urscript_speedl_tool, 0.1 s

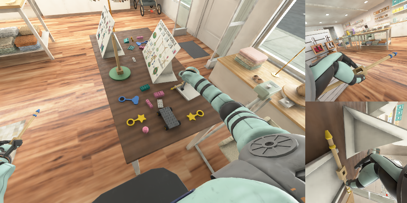R 256 578 640, 51 80 31, -53 0 85, 25, tips 13 14 105, 13 65 106, 5 37 63. L -518 515 162, -11 80 59, 97 23 -12, 11, tips 15 -23 104, 12 -56 105, 5 -38 53. Base. Head -25 46. Camera 636, 4 80 60, 100 -5 0

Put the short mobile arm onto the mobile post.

speedl(in_tool([0.050, -0.003, 0.058, 0.00, -0.04, 0.11]), a=5) # right
rq_move(178) # right
set_thumb([0.000, 0.000, 0.000]) # right
set_index([0.000, 0.000, 0.000]) # right
set_middle([0.000, 0.000, 0.000]) # right
speedl(in_tool([0.000, 0.000, 0.000, 0.00, 0.00, 0.00]), a=5) # left
rq_move(255) # left
set_thumb([0.000, 0.000, 0.000]) # left
set_index([0.000, 0.000, 0.000]) # left
set_middle([0.000, 0.000, 0.000]) # left
set_base([0.000, 0.000, 0.00])
set_head([0.00, 0.00])
